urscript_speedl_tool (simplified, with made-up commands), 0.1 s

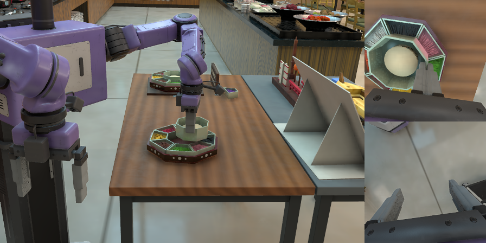R -215 385 609, 0 100 0, 99 0 -14, 94. L 42 512 1197, 1 100 2, -15 2 -99, 3. Base. Camera 1413, 1 38 93, 100 -3 0

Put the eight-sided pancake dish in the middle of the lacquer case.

right: speedl(in_tool([0.000, 0.000, 0.000, 0.00, 0.00, 0.00]), a=5)
right: rq_move(0)
left: speedl(in_tool([-0.041, -0.021, 0.011, -0.02, 0.04, -0.06]), a=5)
left: rq_move(255)
set_base([0.000, 0.000, 0.00])
